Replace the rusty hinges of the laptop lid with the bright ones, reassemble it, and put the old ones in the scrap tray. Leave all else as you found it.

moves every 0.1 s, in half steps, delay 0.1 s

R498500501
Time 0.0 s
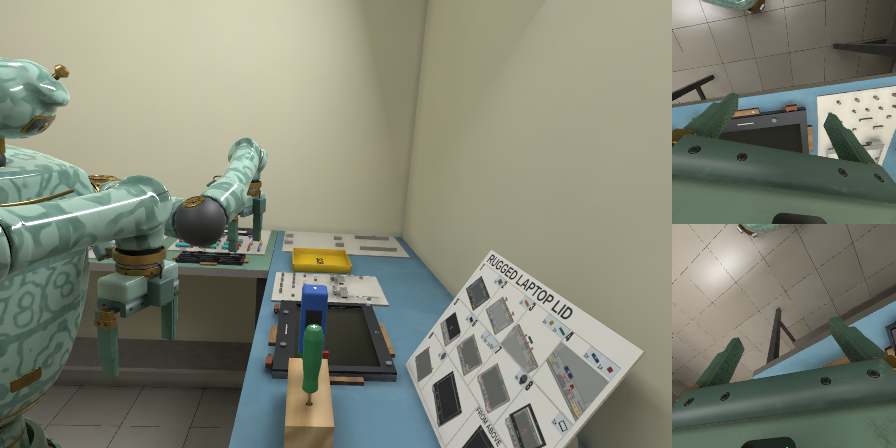C512 R437591397499600500531500595110e403540333 L451581518500600500530500596110e442552450

L499498502
L496496507502500501500
R500498500 L493494519507498502500
L490490530511496503500
L485486542516496506500e514526527
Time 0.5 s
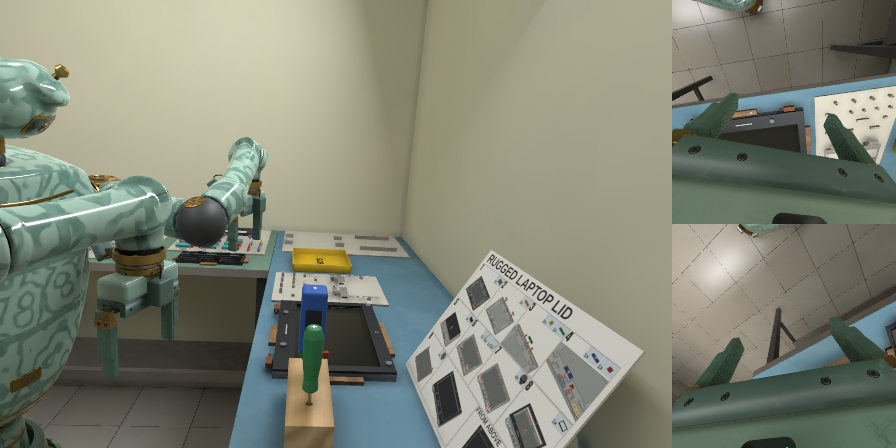C512 R436591397499600500531500595110e403540333 L450581520499600502529498596110e443552451

L480480554521494508500e519540536
L474474562526492511500e521546544
L469466567531492514500e519550551
L464456571538492516500e517556560
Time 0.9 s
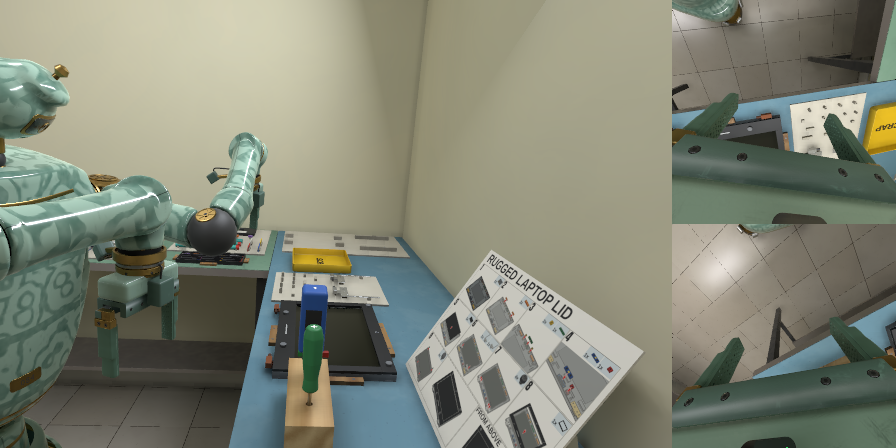C512 R437591397499600500531500595110e403540333 L446577530493598517525485596110e447559458

L460444572543492521500e513564567
L459432566548492528500e509570576
L458420558553492533500e501572585
L461410545557492538500e493576593
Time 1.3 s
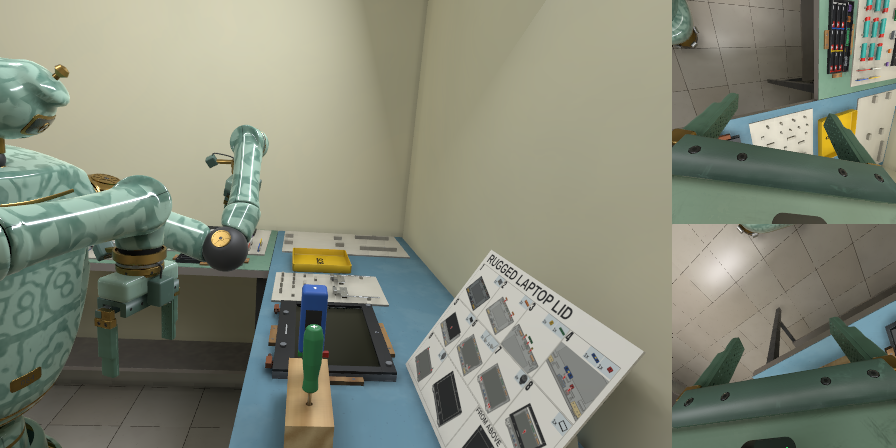C512 R437591397499600500531500595110e403540333 L439565545477586545524461589110e450572473

L468400526561492545500e484576602
L479396506566490550500e473574610
L493396481570490555500e462568615
L506402455573488560500e451558620
